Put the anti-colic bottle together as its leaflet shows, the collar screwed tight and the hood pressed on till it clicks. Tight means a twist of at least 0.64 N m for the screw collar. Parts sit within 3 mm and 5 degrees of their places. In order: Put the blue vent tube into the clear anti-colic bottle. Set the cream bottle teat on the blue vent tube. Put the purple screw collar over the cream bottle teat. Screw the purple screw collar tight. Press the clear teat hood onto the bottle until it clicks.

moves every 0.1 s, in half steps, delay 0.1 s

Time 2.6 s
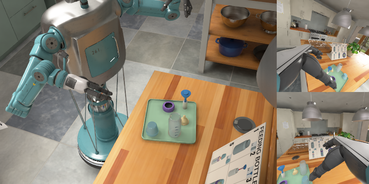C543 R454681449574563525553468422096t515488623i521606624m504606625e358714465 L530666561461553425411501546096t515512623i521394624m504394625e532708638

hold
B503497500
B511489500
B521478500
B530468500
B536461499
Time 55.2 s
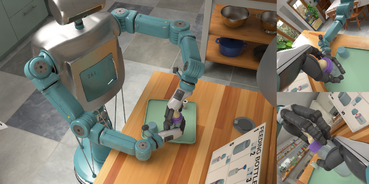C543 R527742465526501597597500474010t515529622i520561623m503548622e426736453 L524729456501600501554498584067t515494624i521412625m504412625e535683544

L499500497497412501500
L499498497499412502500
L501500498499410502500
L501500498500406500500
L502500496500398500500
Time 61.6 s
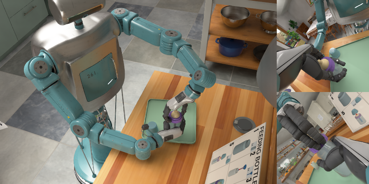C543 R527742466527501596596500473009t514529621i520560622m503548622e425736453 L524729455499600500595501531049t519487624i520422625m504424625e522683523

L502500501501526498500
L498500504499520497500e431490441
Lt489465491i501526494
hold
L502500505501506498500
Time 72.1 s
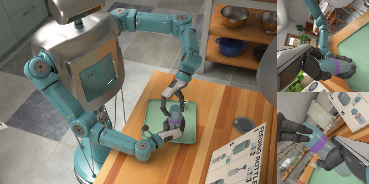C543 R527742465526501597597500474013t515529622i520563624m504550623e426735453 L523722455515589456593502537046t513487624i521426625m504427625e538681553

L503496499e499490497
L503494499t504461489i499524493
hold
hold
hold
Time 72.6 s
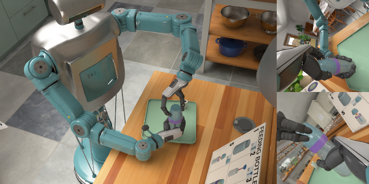C543 R527742465525501597597500475013t515528622i520563624m504550624e426736453 L523721456515589458593502537046t515487624i521426625m504427625e538680553

Rt500511498i500495499 L500502500t501470494i499519496m500510497
Rt500504500i500498500m500499500 L500504500t500490499i500506499m500504499
Rt500499500i500501500m500501500e495500493 L500504500t500501500i500499500m500499500
R500500500i500501500m500502500 Lt500501500i500499500m500499500
Rt500500499i500501500m500502500 Lt500501500i500499500m500498500
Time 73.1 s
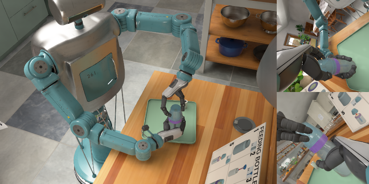C543 R527742465525501597597501475018t515526623i520565624m504552624e426735452 L523721456515589457593502537049t514489624i522424626m504426626e538680553

Rt500499500i500502500m500502500 Lt500502500i500498500m500498500
Rt500495500i500506500m500507500 Lt500504500i500495500m500493500
R499500497t500487502i500515501m500522501 L500500500t501507499i499488499m500488499
Rt500478502i500523501m500526501 L500492500t501510500i499484500m500485500
Rt500479501i501521501m500524501 L500478500t501507500i499489500
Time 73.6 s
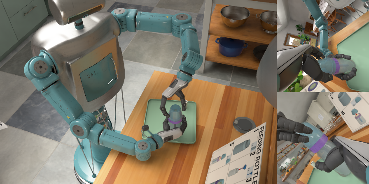C543 R527742465526501597597500474039t515517623i520576625m504566625e425735452 L523721456515589457593502537064t515494624i521415625m504416625e538680553

Rt500481500i501518500m500523500 L497460501t500503500m500494500
Rm500518500 L495444504
Rt500495500i500504500 L490438519
R499500497t500501500i500499500 L483436536e505464534
R498500495m500501500 L475440552e506464548
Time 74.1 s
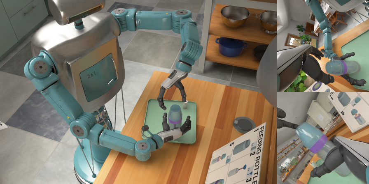C543 R527742465526501597597500474087t515495624i521597625m504596625e425735452 L522709458515589457593502537077t515499624i521407626m504408625e538676554

R498500487i500499500 L471446559e506472553
R492500469 L474462550e504480545
R487500452 L483476532
R484498440 L493488514
R483500437
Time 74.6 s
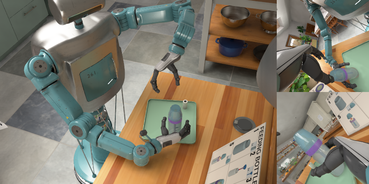C543 R525742457526501597597500474084t515497624i521596625m504596625e426733449 L516698470516589457593501537077t515499624i521407626m504407625e539669565

R482494436 L500500500
R477488436
R472478438
R467472442
R472474458
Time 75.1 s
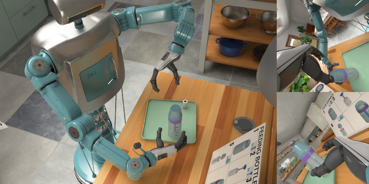C543 R519739441526501597597500474084t515497624i521596625m504596625e426726441 L516698470515589457593502537077t515499624i521407626m504407625e539669565

R481482472
R490492488
R497496496
hold
hold
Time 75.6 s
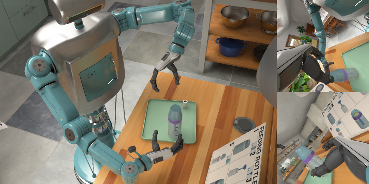C543 R515735435526501597597500474084t515497624i521596625m504596625e423726438 L516698470515589457593502537077t515499624i521407626m504407625e539669565

hold
hold
hold
hold
hold
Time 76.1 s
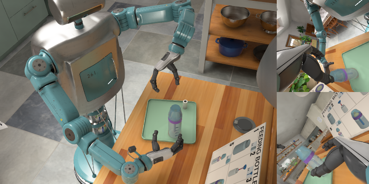C543 R515736435526501597597500474084t515497624i521596625m504596625e423726438 L516698470515589457593502537077t515499624i521407626m504407625e539669565

done
